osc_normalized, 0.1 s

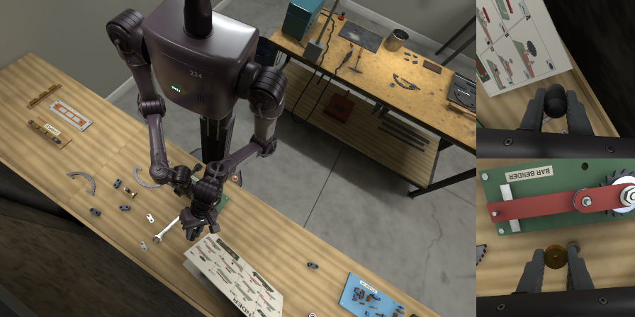R 327 52 920, 0 0 -100, 21 98 0, 26. L 490 186 1111, 52 0 -86, 61 -71 36, 23. Base. Camera 563 281 1967, -43 -7 -90, -40 91 11

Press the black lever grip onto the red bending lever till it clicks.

[-0.004, 0.007, 0.001, 0.000, 0.000, 0.000, 0.70, -0.005, 0.009, 0.000, 0.000, 0.000, 0.000, 0.73, -0.076, 0.051, 0.057]
